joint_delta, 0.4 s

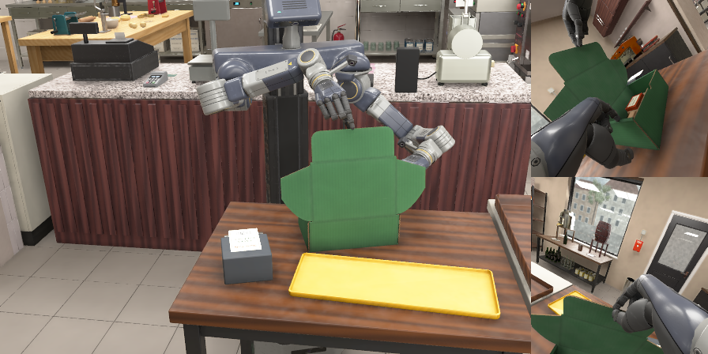R joints 14 105 -73 76 46 -73 81, 650 24 332, 45 29 -84, 89 -19 41, 0, tips 14 41 123, 18 52 125, 6 43 68, -10 41 61, -22 41 54. L joints 55 54 -60 81 99 -63 -55, 572 179 84, 27 -43 -86, -46 73 -51, 36, tips 15 -13 125, 15 -83 126, 6 -44 74, -10 -40 66, -21 -39 60. Torso joints 468. Base. Camera 2000 -395 775, -91 13 -38, 16 99 -4

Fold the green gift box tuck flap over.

R523472470591473478570500t500503499i500496498m500500500r500500500l500500500 L495503498493498499501497t500499499i501507500m500500500l500500500 B500500500
